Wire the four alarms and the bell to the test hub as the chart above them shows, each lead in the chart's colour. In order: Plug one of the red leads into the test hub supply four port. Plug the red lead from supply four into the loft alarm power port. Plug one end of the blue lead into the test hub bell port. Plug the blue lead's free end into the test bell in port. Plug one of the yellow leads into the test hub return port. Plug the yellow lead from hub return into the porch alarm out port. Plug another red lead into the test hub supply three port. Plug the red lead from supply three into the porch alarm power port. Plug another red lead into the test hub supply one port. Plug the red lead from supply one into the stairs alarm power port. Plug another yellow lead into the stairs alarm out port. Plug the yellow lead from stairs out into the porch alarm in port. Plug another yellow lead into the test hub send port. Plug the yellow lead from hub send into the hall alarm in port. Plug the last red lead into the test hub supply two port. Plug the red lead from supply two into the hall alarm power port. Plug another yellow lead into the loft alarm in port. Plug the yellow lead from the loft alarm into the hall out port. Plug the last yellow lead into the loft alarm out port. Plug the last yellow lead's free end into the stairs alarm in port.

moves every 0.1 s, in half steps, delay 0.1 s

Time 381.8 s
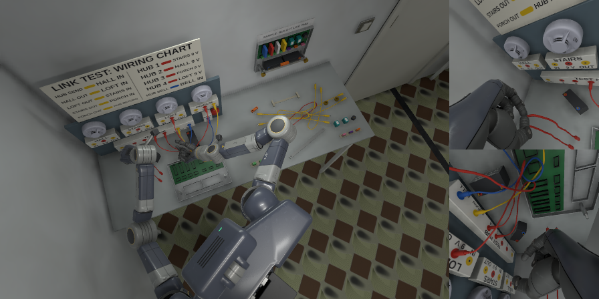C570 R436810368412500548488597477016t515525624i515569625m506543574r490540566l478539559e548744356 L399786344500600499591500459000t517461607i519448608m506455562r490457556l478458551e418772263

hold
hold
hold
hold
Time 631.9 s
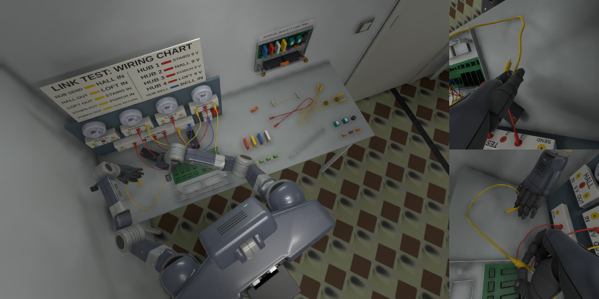C570 R424830344517598497403517516000t518535606i519555608m506545563r490543556l478542550e514803339 L362837348462567564433432530028t555396574i527356596m503352607r482355598l460377585e402789260

Lm500504503
Lm500504503
Lm500504503
Lm500504503
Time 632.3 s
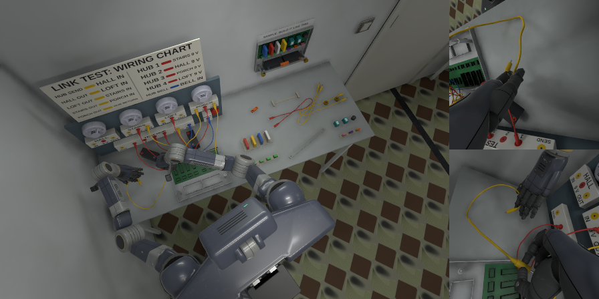C570 R424830344517598497403517516000t518535606i519555608m506545563r490543556l478542550e514803339 L362837348462567564433432530025t555396574i527357597m503357611r482355598l460377585e402789260

Lm500504503
Lm500504503
Lm500504503
Lm500504503
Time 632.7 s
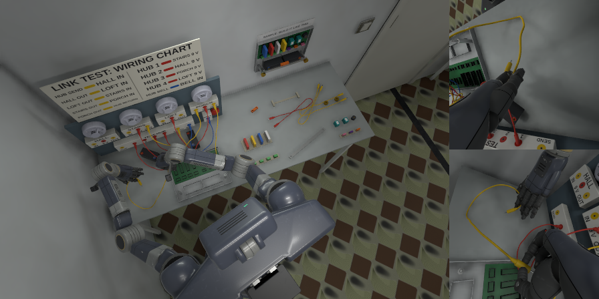C570 R424830344517598497403517516000t518535606i519555608m506545563r490543556l478542550e514803339 L362837348462567564433432530022t555396574i527357597m503362615r482355598l460377585e402789260

Lm500504503
L506498499m500504502
Lm500504502
Lm500504502
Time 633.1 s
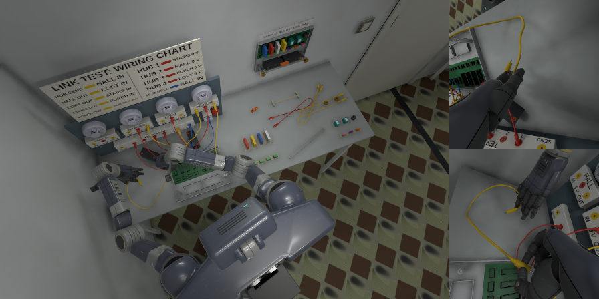C570 R424830344517598497403517516000t518535606i519555608m506545563r490543556l478542550e514803339 L362837348462567564433432530020t555396574i527357597m503367618r482355598l460377585e402789260

Lm500504502
L504496498m500504502
L504490495m500504502
L507480490m500504502
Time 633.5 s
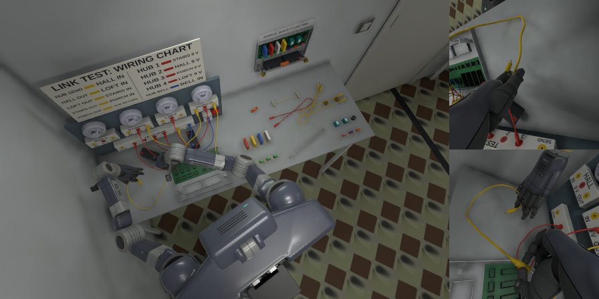C570 R424830344517598497403517516000t518535606i519555608m506545563r490543556l478542550e514803339 L362836348462567564433432530017t555396574i527357597m503372620r482355598l460377585e402789260

L512466484m500504502
L516454477498500499500m500504502
L519446474m500504502
L518442476m500504502
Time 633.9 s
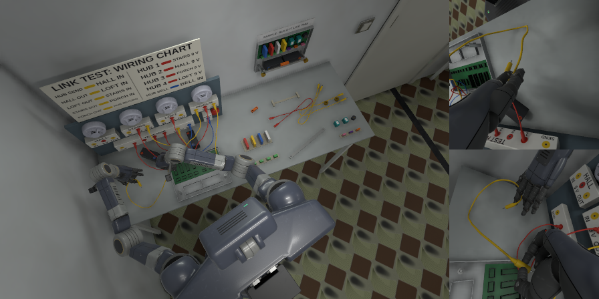C570 R424830344517598497403517516000t518535606i519555608m506545563r490543556l478542550e514803339 L365829344462567564433433531015t555396575i527357597m503376623r482355598l460377585e400789257

Rt499511496 L516442474m500504502
L517442473m500504502
L519446474m500504502e487486483
L516450477m500504501
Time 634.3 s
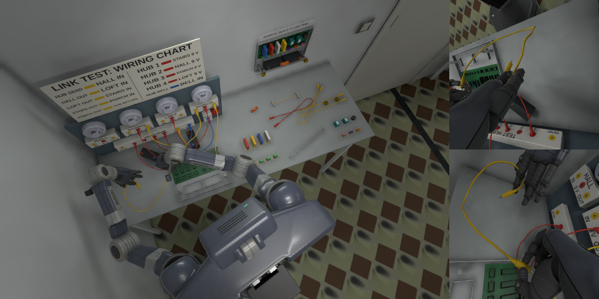C570 R424830344517598497403517516000t517535607i519555608m506545563r490543556l478542550e514803339 L368815338462567564432433531012t555396575i527357597m503382625r482355598l460377585e397788251

L512462484m500504501
L510476490m500504501
L506488495m500504501
Lm500504501
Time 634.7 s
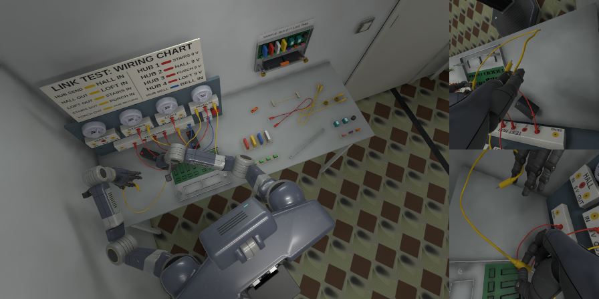C570 R424830344517598497403517516000t517534607i519555608m506545563r490543556l478542550e514803339 L370809335462567564432433531010t555396575i527357597m503386626r482355598l460377585e396786250

Lm500504501
Lm500504501
Lm500504501
Lm500504501
L503500500m500504501
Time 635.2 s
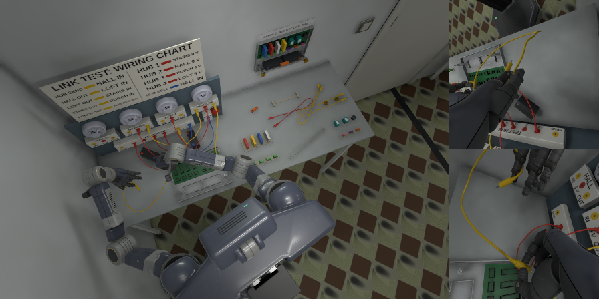C570 R424830344517598497403517516000t517534607i519555608m506545563r490543556l478542550e514803339 L370809335462567564432433531007t555396575i527357597m504393628r482355598l460377585e396786249

L500510503m500504501
L500522507m500504501
L495540514m500504501
L492556519m500504500
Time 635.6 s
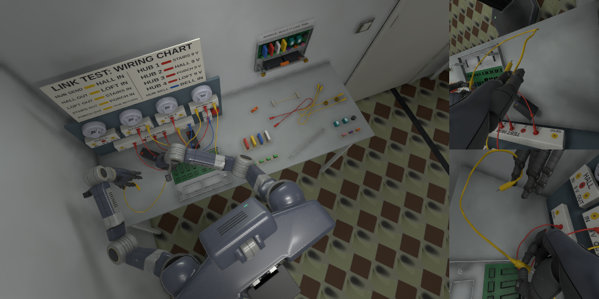C570 R424830344517598497403517516000t517534607i519555608m506545563r490543556l478542550e514803339 L368815337462567564432433531004t555396575i527357597m504398629r482355598l460377585e397788250

L489566522m500503500
L488568521
L489566519500500503500m500502500
L491564516
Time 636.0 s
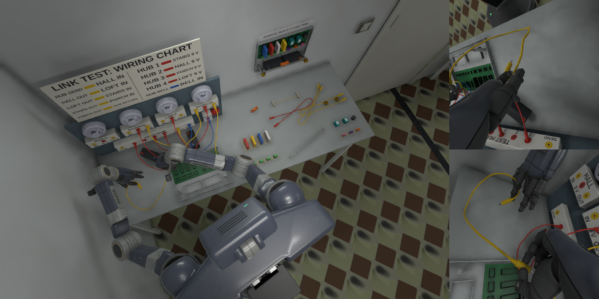C570 R424830344517598497403517516000t517534607i519555608m506545563r490543556l478542550e514803339 L365828342462567564432433531003t555396574i527357597m504401629r482355598l460377585e399790253

L495556511
L498546506m500501500
L500538503m500501500
L503534500
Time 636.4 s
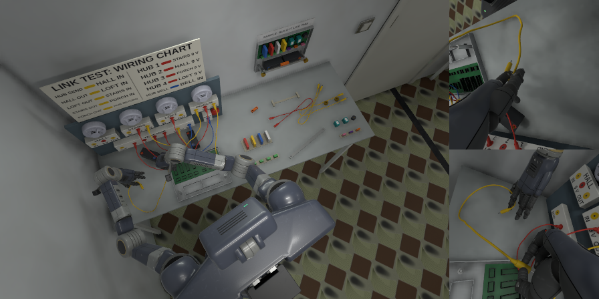C570 R424830344517598497403517516000t517534607i519555608m506545563r490543556l478542550e514803339 L364840344462567564433432531002t555396574i527357597m504403629r482355598l460377585e402793256

L504534498
L504534498m500501500
L503532500
L503530500
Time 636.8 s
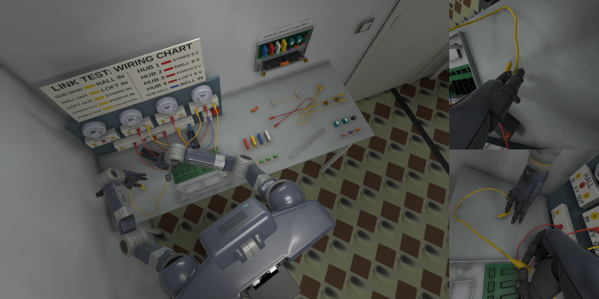C570 R424830344517598497403517516000t517534607i519555608m506545563r490543556l478542550e514803339 L364848344462567564433432531002t555396574i527357597m504403629r482355598l460377585e404796256

L504522498
L504512498
L502504497
hold
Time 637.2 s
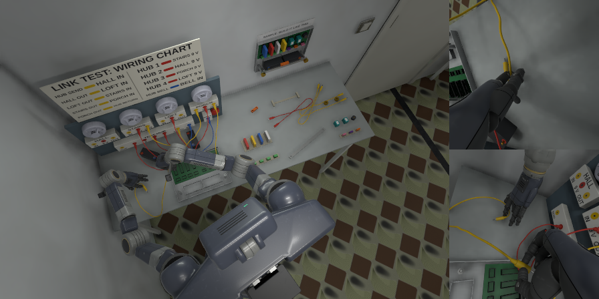C570 R424830344517598497403517516000t517534607i519555608m506545563r490543556l478542550e514803339 L364853344462567564433432531001t555396574i527357597m504404629r482355598l460377585e405797257

L504498495
L503496492
L503496485
Rt501511495 L505494479e495504479
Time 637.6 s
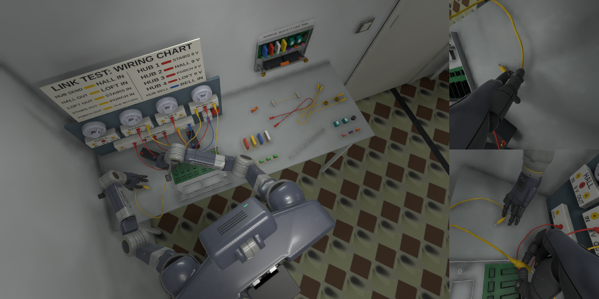C570 R424830344517598497403517516000t517534607i519555608m506545563r490543556l478542550e514803339 L364853342462567564433432531001t555396574i527357597m504404629r482355598l460377585e405798255

L508492476e495504476
L508486476
L505474479
L504462484
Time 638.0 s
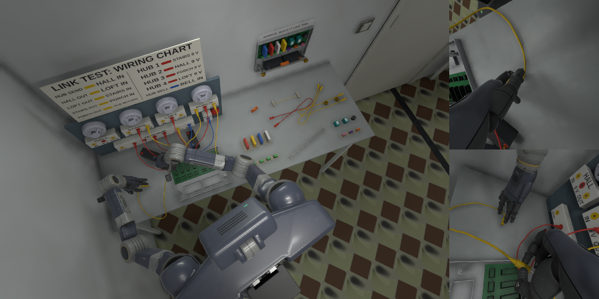C570 R424830344517598497403517516000t518534606i519555608m506545563r490543556l478542550e514803339 L365850337462567564433432531001t555396574i527357597m504404629r482355598l460377585e404799249

L505450486
L507440487
L508430486
L509424484
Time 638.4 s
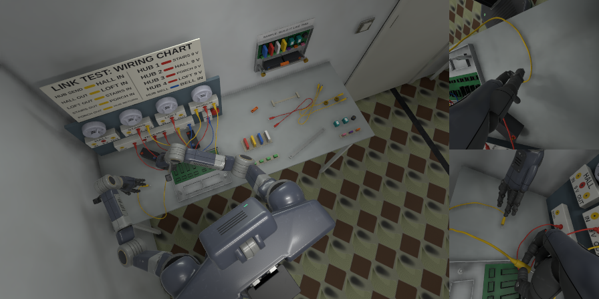C570 R424830344517598497403517516000t518534606i519555608m506545563r490543556l478542550e514803339 L366837334462567564433432531001t555396574i527357597m504404629r482355598l460377585e402797246

L510420483
L510418483
L510420483
L511426485e482470497
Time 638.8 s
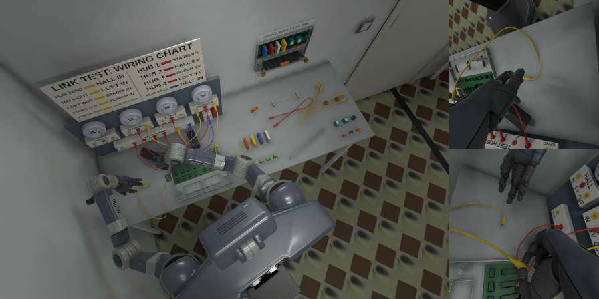C570 R424830344517598497403517516000t518534606i519555608m506545563r490543556l478542550e514803339 L367820331462567564433432531001t555396574i527357597m504404629r482355598l460377585e398793245

L508444489
L506466492
L504484498
L503494500
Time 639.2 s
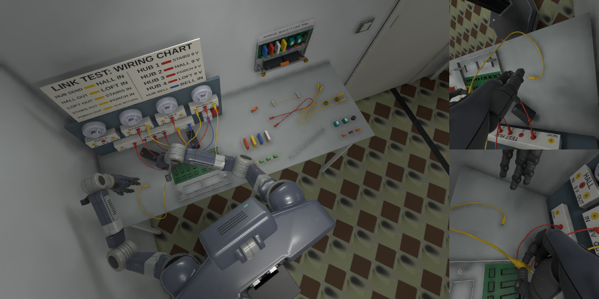C570 R424830344517598497403517516000t518534606i519555608m506545563r490543556l478542550e514803339 L368811329462567564433432531001t555396574i527357597m504404629r482355598l460377585e396790244

hold
hold
Lt503502501i499502502m500502499
Lt519519511i496509510m500517496r500508507l500501502
Lt522547530i492518517m501538483r502549523l502518514
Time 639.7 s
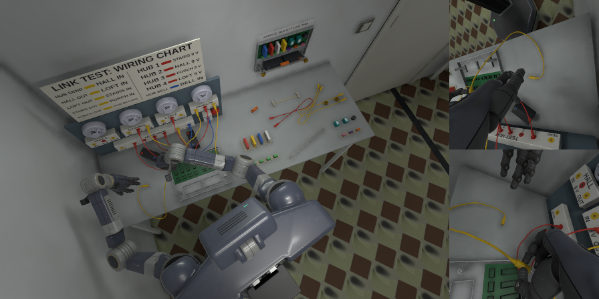C570 R424830344517598497403517516000t518534606i519555608m506545563r490543556l478542550e514803339 L368811329462567564433432531001t560400577i526359600m504409628r483357600l460377585e396789244

Lt501575543i490532523m502548458r506592504l511562515
Lt457590539i492525516m502534452r507591464l517580485
Lt445571522m501513469r505554447l514560461
Li499509504m501502488l510523463
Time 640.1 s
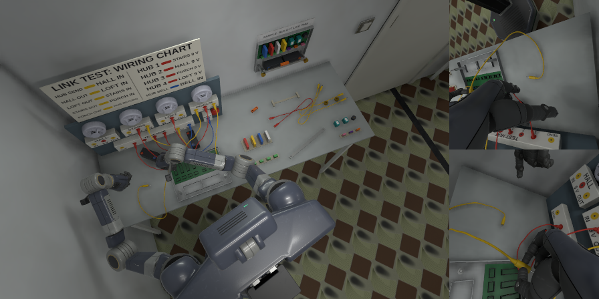C570 R424830344517598497403517516000t518534606i519555608m506545563r490543556l478542550e514803339 L368811329462567564433432531046t550483624i516388621m506456583r489456590l471453590e396789244

Lt475518497m500500495l505502482
Lt490508498r500500496
L511494498502500501500t494493500i500509502m500500497l501500497
L527490497505502504500t499485501i500512502r500500499
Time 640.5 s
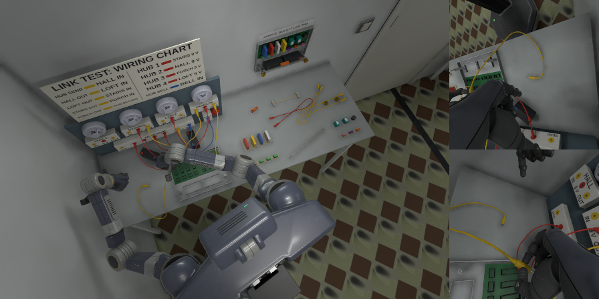C570 R424830344517598497403517516000t518534606i519555608m506545563r490543556l478542550e514803339 L368811329462567564433432531070t516511623i515395624m506457575r490460567l479461561e396789244

L550482492513506507500i500513501l500500499
L577474489519512511500t500489500i500512500
R508492503 L597468486521514515500t500489500i500511500
R515484513499498502500 L604466486523514516500t500487500i500512500
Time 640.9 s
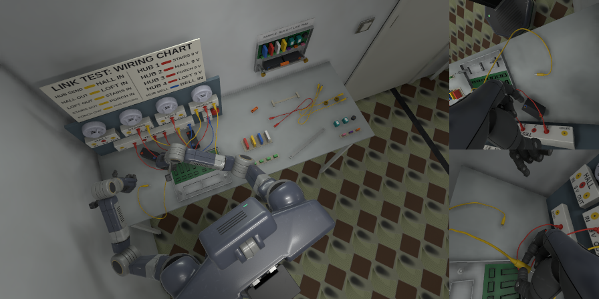C570 R425829344517598497403517516000t518534606i519555608m506545563r490543556l478542550e514803339 L383805327462555574441423526042t516492625i515413625m506457574r490460566l479461560e400798238

R528470530497494500500 L605464492524516515500t500489500i500512500
R541456549497492500500 L601464496526518516500t500491500i500512500
R550444561497492500500 L594464513526518516500t500492500i500511500
R555438564498490499500 L581462538527518517500t500497500i500505500
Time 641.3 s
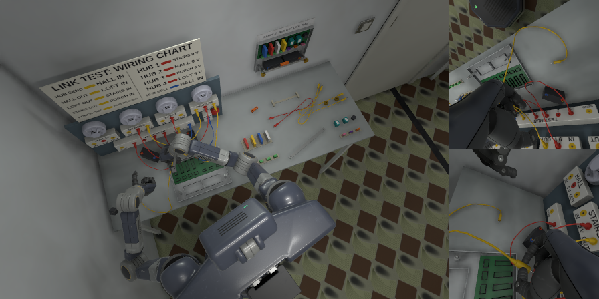C570 R432820354517599496402517511000t518534606i519555608m506545563r490543556l478542550e518800344 L405797327466534588454413517022t515479625i515428626m506457574r490460566l479461560e406805235

R556436565498490499500 L571458559529518518500t500497500i500504500
R555436567497490500500 L563458570530518519500t500498499i500504499l500500499
R555436567497490500500 L563462573528518520500t500493498i500509498m500500497r500500498l500500498
R554436566498490499500 L568468566524516518500t500498499i500502499m500499500r499500500l500500499
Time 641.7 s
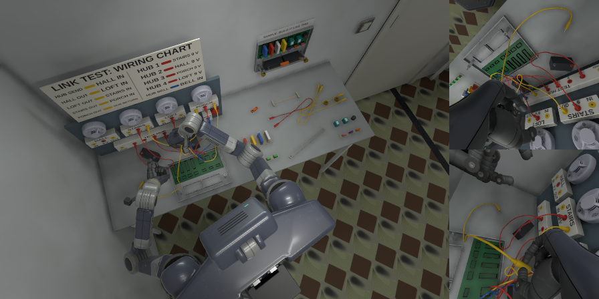C570 R444807369517599496401517503000t518534606i519555608m506545563r490543556l478542550e522794351 L420787343475510596469405502015t516475624i516434625m506457574r490460566l478461559e407805243

R535446557497488498500 L580478553519512511500t500495499i500504499m500500499r500500499l501499499
R504460542496484499500 L592492537511506505500t499502501i499496501m500500502r500500501l501500501
R466474527494480501500 L596502525505504504500
R432490513494478501500 L593504518l500500501
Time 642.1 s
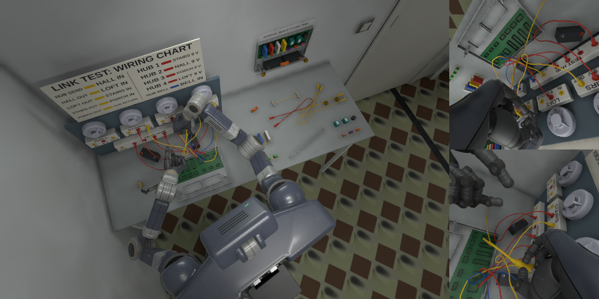C570 R446798380518598495402517490000t518534606i519555608m506545563r490543556l478542550e519782356 L440785352481500598475403495014t515474624i515433625m506457574r490460566l479461559e410804255

R427500502496480499500 L575502512t500501500
R445504497498486499500 L550502506
R468502497500492500500 L529500501
L514498498
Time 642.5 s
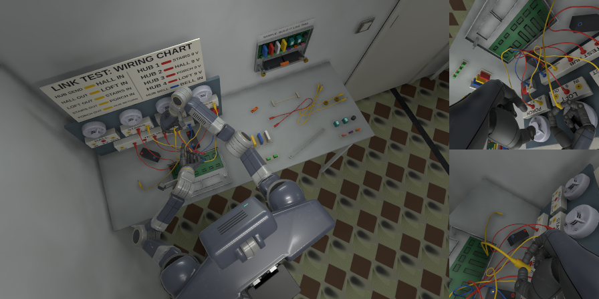C570 R433798380519598494404518478000t518534606i519555608m506545563r490543556l478542550e508772353 L451785355481500598475403495016t515475624i515432625m506457574r490460566l479461560e414803263

L507498497500500500500
R504500498500502503500
hold
hold
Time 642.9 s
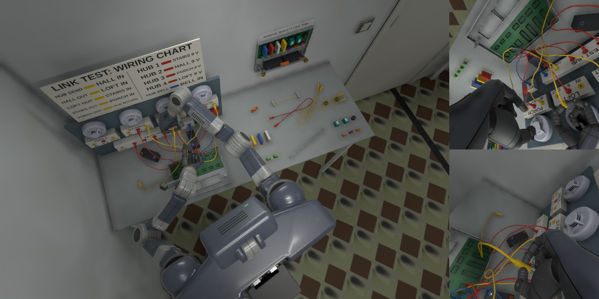C570 R433798380518598494404517479000t518534606i519555608m506545563r490543556l478542550e508772353 L452785355481500598475403495016t515475624i515432625m506457574r490460566l479461560e414803264

hold
L500500497
R501498496 L497500498
hold
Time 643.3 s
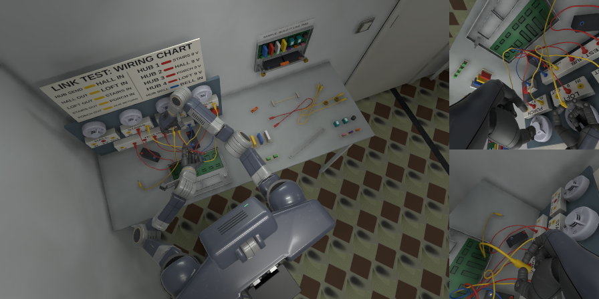C570 R433798380518598494404516479000t518534606i519555608m506545563r490543556l478542550e508772353 L452785355481500598475403495016t515475624i515432625m506457574r490460566l479461560e414803263

R500498497
hold
hold
hold
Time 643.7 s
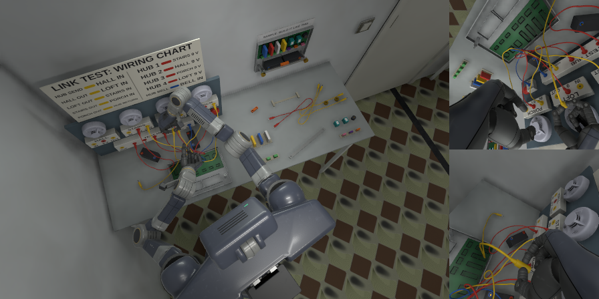C570 R432798380518598494404517479000t518534606i519555608m506545563r490543556l478542550e508772353 L451785355481500598474403495016t515475624i515432625m506457574r490460566l479461560e413803263

L497504508
L489512519
L477524532500498500500
L470530542
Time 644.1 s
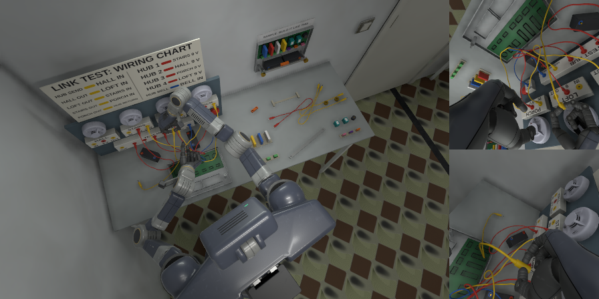C570 R432798380518598494404516479000t518534606i519555608m506545563r490543556l478542550e508772353 L448788359480500598474403495016t515475624i515432625m506457574r490460566l479461560e414803262

L466530544
L463526538500498500500
L461518526
L462512519
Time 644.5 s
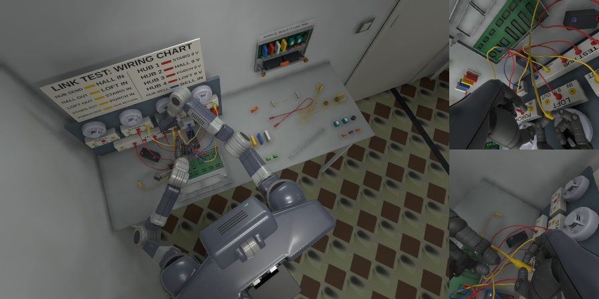C570 R432798380518598494404516479000t518534606i519555608m506545563r490543556l478542550e508772353 L440794368479500598475403495016t515475624i515432625m506457574r490460566l479461560e413804261

L468506517
L481502516
L491500513
L497500510
